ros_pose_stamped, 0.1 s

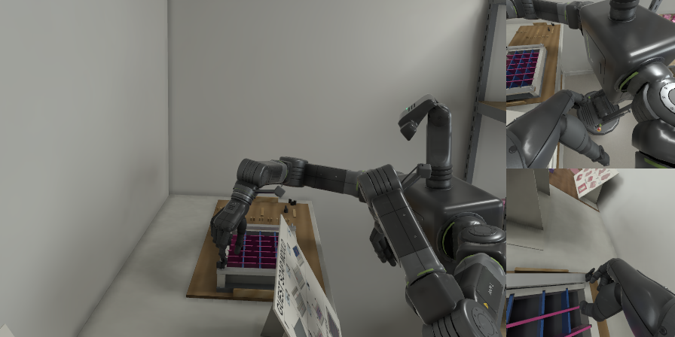R 545 -105 97, 1 0 -100, 72 69 0, 24, tips 15 21 124, 13 77 126, 6 44 75, -10 40 66, -21 39 60. L 194 199 201, -51 28 -81, 5 95 29, 96, tips 15 12 123, 21 -106 124, 4 -106 125, -13 -107 122, -28 -104 102. Base. Camera 730 1139 659, -18 -95 -25, -98 18 4
right_pose: {position: {x: 0.5455, y: -0.1055, z: 0.0969}, orientation: {x: 0.393, y: 0.919, z: 0.001, w: 0.003}}
right_gripper: {position: 0.0243}
right_thumb: {thumb_x: 0.0149, thumb_y: 0.0213, thumb_z: 0.1243}
right_index: {index_x: 0.0133, index_y: 0.0771, index_z: 0.1257}
right_middle: {middle_x: 0.0064, middle_y: 0.0439, middle_z: 0.0746}
right_ring: {ring_x: -0.0097, ring_y: 0.0403, ring_z: 0.0661}
right_little: {little_x: -0.0213, little_y: 0.0394, little_z: 0.0598}
left_pose: {position: {x: 0.1935, y: 0.1990, z: 0.2013}, orientation: {x: 0.015, y: -0.952, z: -0.151, w: 0.265}}
left_gripper: {position: 0.0960}
left_thumb: {thumb_x: 0.0151, thumb_y: 0.0120, thumb_z: 0.1231}
left_index: {index_x: 0.0211, index_y: -0.1057, index_z: 0.1242}
left_middle: {middle_x: 0.0040, middle_y: -0.1062, middle_z: 0.1253}
left_ring: {ring_x: -0.0125, ring_y: -0.1069, ring_z: 0.1215}
left_little: {little_x: -0.0281, little_y: -0.1044, little_z: 0.1022}
base: {forward: 0.0000, left: 0.0000, turn_left: 0.000}

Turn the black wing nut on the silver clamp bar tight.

right_pose: {position: {x: 0.5365, y: -0.0896, z: 0.0968}, orientation: {x: 0.392, y: 0.920, z: 0.000, w: 0.001}}
right_gripper: {position: 0.0211}
right_thumb: {thumb_x: 0.0151, thumb_y: 0.0217, thumb_z: 0.1243}
right_index: {index_x: 0.0145, index_y: 0.0699, index_z: 0.1249}
right_middle: {middle_x: 0.0063, middle_y: 0.0440, middle_z: 0.0748}
right_ring: {ring_x: -0.0097, ring_y: 0.0404, ring_z: 0.0667}
right_little: {little_x: -0.0210, little_y: 0.0397, little_z: 0.0599}
left_pose: {position: {x: 0.1935, y: 0.1988, z: 0.2013}, orientation: {x: 0.015, y: -0.952, z: -0.151, w: 0.265}}
